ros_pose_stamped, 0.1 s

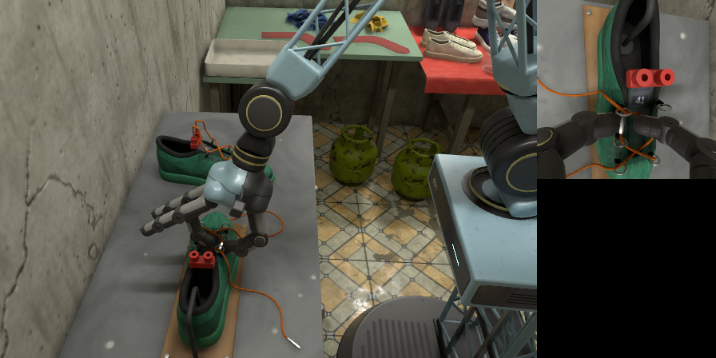R 620 202 96, 30 29 -91, 95 -4 30, 14, tips 0 -19 158, 30 125 157, 0 18 160, -30 123 158. Camera 481 700 701, 7 -75 -65, -99 -10 1
pose: {position: {x: 0.6198, y: 0.2023, z: 0.0956}, orientation: {x: 0.688, y: 0.694, z: 0.213, w: 0.002}}
gripper: {position: 0.0141}
thumb: {thumb_x: 0.0000, thumb_y: -0.0194, thumb_z: 0.1580}
index: {index_x: 0.0303, index_y: 0.1249, index_z: 0.1568}
middle: {middle_x: 0.0000, middle_y: 0.0180, middle_z: 0.1602}
ring: {ring_x: -0.0303, ring_y: 0.1234, ring_z: 0.1582}

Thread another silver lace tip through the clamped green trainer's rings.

pose: {position: {x: 0.6187, y: 0.1996, z: 0.0943}, orientation: {x: 0.687, y: 0.700, z: 0.193, w: 0.023}}
gripper: {position: 0.0146}
thumb: {thumb_x: 0.0000, thumb_y: -0.0196, thumb_z: 0.1578}
index: {index_x: 0.0303, index_y: 0.1250, index_z: 0.1570}
middle: {middle_x: 0.0000, middle_y: 0.0177, middle_z: 0.1599}
ring: {ring_x: -0.0303, ring_y: 0.1251, ring_z: 0.1573}
